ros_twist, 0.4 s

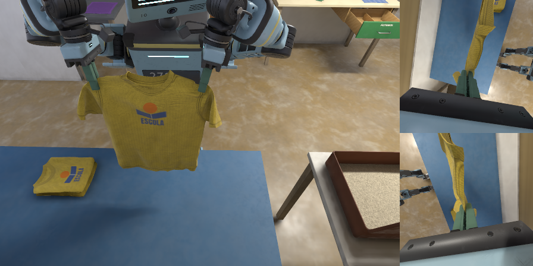R 489 -153 594, 20 7 -98, 98 -1 20, 3. L 492 144 593, 20 -24 -95, -98 0 -21, 2. Base. Camera 1010 144 1000, -65 -1 -76, -2 100 0

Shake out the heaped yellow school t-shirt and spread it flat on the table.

right_twist: {linear: {x: -0.049, y: 0.000, z: -0.158}, angular: {x: 0.00, y: 0.00, z: 0.00}}
right_gripper: {position: 0.000}
left_twist: {linear: {x: -0.049, y: 0.001, z: -0.157}, angular: {x: 0.00, y: 0.00, z: 0.00}}
left_gripper: {position: 0.000}
cmd_vel: {linear: {x: 0.000, y: 0.000}, angular: {z: 0.000}}
